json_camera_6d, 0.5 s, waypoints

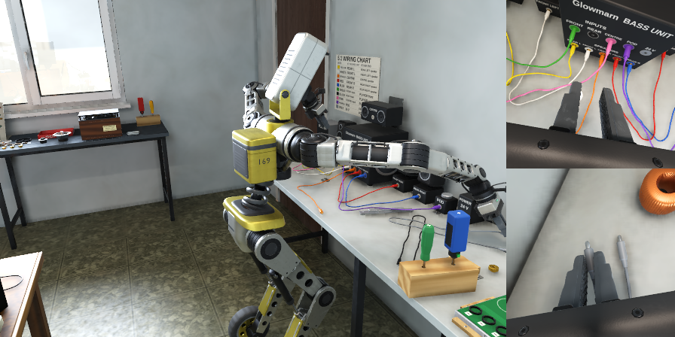R 824 206 1288, 49 87 -6, -60 28 -75, 10. L 330 -199 1815, 55 68 49, 41 28 -86, 23. Base. Camera 698, -4 -94 -33
{"right": {"position": [0.824, 0.206, 1.288], "rotation": [0.635, -0.401, -0.660, -0.600, 0.282, -0.749], "gripper": 0.010}, "left": {"position": [0.330, -0.199, 1.815], "rotation": [0.725, -0.677, 0.125, 0.415, 0.285, -0.864], "gripper": 0.023}, "base": [0.000, 0.000, 0.000]}

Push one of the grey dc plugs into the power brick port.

{"right": {"position": [0.786, 0.110, 1.303], "rotation": [0.753, -0.482, -0.449, -0.324, 0.322, -0.890], "gripper": 0.000}, "left": {"position": [0.330, -0.199, 1.815], "rotation": [0.725, -0.677, 0.125, 0.415, 0.285, -0.864], "gripper": 0.023}, "base": [0.000, 0.000, 0.000]}
